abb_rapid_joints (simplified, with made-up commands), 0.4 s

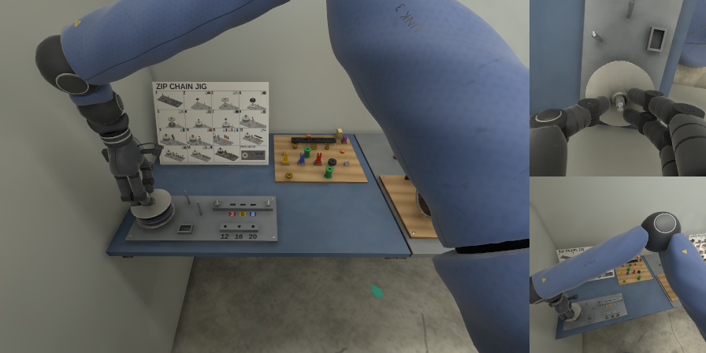R joints 116 -7 -108 96 -66 22 15, 621 280 111, 1 -1 -100, -100 1 -1, 19, tips 0 -21 176, 15 21 178, -15 18 177. Torso joints 553. Base. Head -5 43. Camera 140 -8 594, 73 -7 -68, -9 -100 0
MoveAbsJ [116.1,-7.3,-108.1,96.4,-66.4,22.4,14.8], v10, fine, tool0;
g_MoveTo 18.7;
Set_thumb [0.0,-21.5,176.3];
Set_index [15.2,21.1,177.7];
Set_middle [-15.2,18.3,177.5];
Set_torso [553.0];
Set_base [0.0,0.0,0.0];
Set_head [-5.2,42.6];

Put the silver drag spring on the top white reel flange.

MoveAbsJ [121.4,-3.4,-105.9,97.6,-68.7,27.7,12.3], v300, fine, tool0;
g_MoveTo 23.5;
Set_thumb [0.0,-24.0,176.3];
Set_index [15.2,21.5,177.7];
Set_middle [-15.2,22.6,177.5];
Set_base [-0.1,0.1,0.0];
Set_head [-5.1,42.7];
